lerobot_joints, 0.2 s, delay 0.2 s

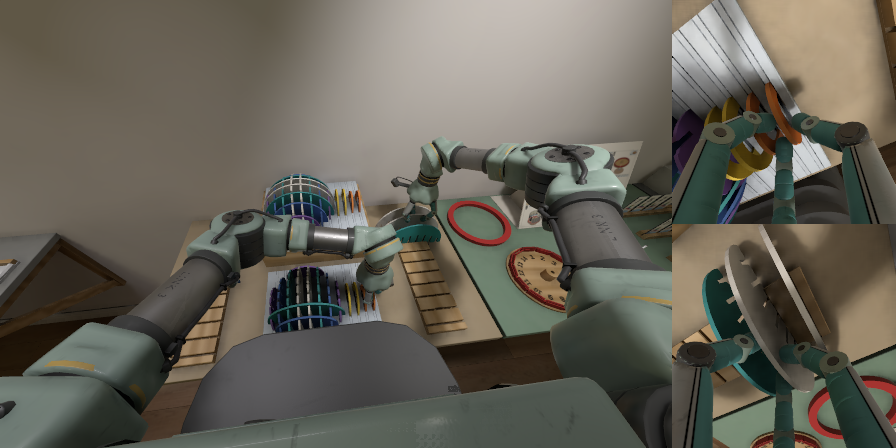R joints 89 37 -115 62 -100 79 -119, 605 -341 113, 0 0 -100, 50 -87 0, 27, tips 0 -30 146, 3 2 144, -26 15 147. L joints 70 -7 -100 88 -139 95 -20, 372 -146 62, 0 -5 -100, 1 -100 5, 18, tips 0 17 147, 15 -9 147, -15 -9 146. Torso joints 451. Base. Camera 105 -12 683, 65 -7 -76, -11 -99 0
{"right_j1.pos": 88.8, "right_j2.pos": 36.5, "right_j3.pos": -115.2, "right_j4.pos": 61.6, "right_j5.pos": -100.3, "right_j6.pos": 78.7, "right_j7.pos": -119.4, "right_grip.pos": 19, "right_thumb_x.pos": 0.0, "right_thumb_y.pos": -29.9, "right_thumb_z.pos": 146.1, "right_index_x.pos": 2.8, "right_index_y.pos": 1.7, "right_index_z.pos": 143.7, "right_middle_x.pos": -26.5, "right_middle_y.pos": 15.3, "right_middle_z.pos": 146.7, "left_j1.pos": 69.8, "left_j2.pos": -7.1, "left_j3.pos": -99.9, "left_j4.pos": 87.6, "left_j5.pos": -139.4, "left_j6.pos": 95.4, "left_j7.pos": -20.5, "left_grip.pos": 13, "left_thumb_x.pos": 0.0, "left_thumb_y.pos": 17.1, "left_thumb_z.pos": 146.9, "left_index_x.pos": 14.6, "left_index_y.pos": -8.9, "left_index_z.pos": 146.5, "left_middle_x.pos": -15.2, "left_middle_y.pos": -8.5, "left_middle_z.pos": 146.3, "t1.pos": 450.6, "forward.pos": 0.0, "left.pos": 0.0, "turn_left.pos": 0.0}

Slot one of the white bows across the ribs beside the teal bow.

{"right_j1.pos": 98.4, "right_j2.pos": 38.6, "right_j3.pos": -116.5, "right_j4.pos": 67.0, "right_j5.pos": -100.6, "right_j6.pos": 86.7, "right_j7.pos": -120.4, "right_grip.pos": 16, "right_thumb_x.pos": 0.0, "right_thumb_y.pos": -28.5, "right_thumb_z.pos": 145.7, "right_index_x.pos": -0.1, "right_index_y.pos": 0.2, "right_index_z.pos": 142.2, "right_middle_x.pos": -26.2, "right_middle_y.pos": 15.8, "right_middle_z.pos": 146.6, "left_j1.pos": 77.9, "left_j2.pos": -3.6, "left_j3.pos": -96.6, "left_j4.pos": 96.1, "left_j5.pos": -134.0, "left_j6.pos": 99.7, "left_j7.pos": -22.9, "left_grip.pos": 13, "left_thumb_x.pos": 0.0, "left_thumb_y.pos": 17.0, "left_thumb_z.pos": 147.0, "left_index_x.pos": 14.8, "left_index_y.pos": -8.9, "left_index_z.pos": 146.5, "left_middle_x.pos": -15.4, "left_middle_y.pos": -8.5, "left_middle_z.pos": 146.3, "t1.pos": 450.7, "forward.pos": 0.0, "left.pos": 0.0, "turn_left.pos": 0.0}
